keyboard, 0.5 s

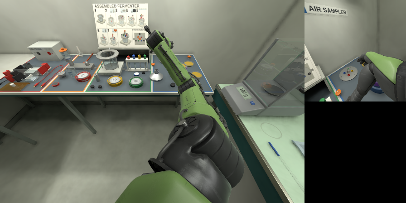R 51 298 732, -24 70 67, 87 -14 46, 96, tips 15 -22 117, 21 117 118, 4 117 119, -12 117 116. Base. Camera 517, 0 75 66, 100 0 0

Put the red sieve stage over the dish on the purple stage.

> a3 f1 w1 B 112 13 13.7
